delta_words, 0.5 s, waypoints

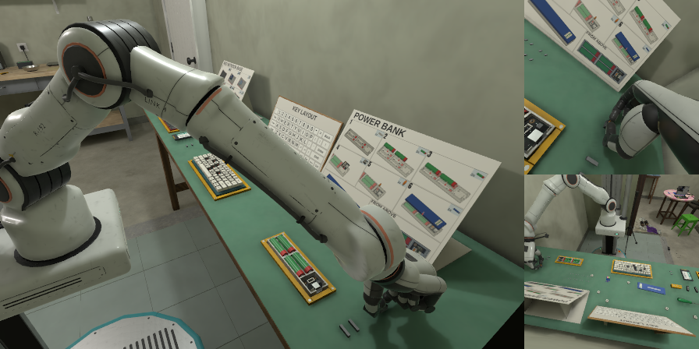R 234 541 385, 0 100 -1, 86 0 52, 0, tips 24 53 155, 26 78 157, 9 62 97, -14 57 87, -30 57 78. Base. Camera 557, -2 50 86, 100 3 0

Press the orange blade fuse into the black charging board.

R left 11 up 44 away 6 open 1t500503499i500498499m500501498r499503497l499501498
